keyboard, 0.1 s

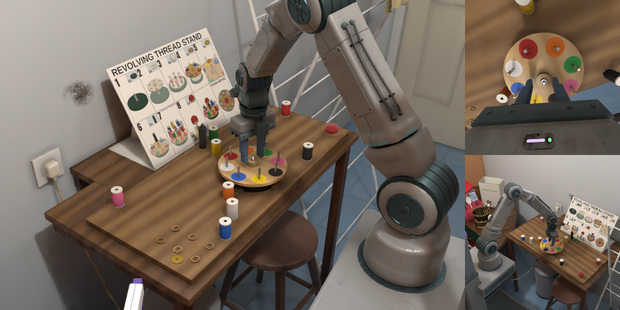R 53 713 1102, 1 100 0, 82 -1 58, 40. Camera 1580, 0 54 84, 100 0 0

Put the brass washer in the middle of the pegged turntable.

> a8 r10 s14
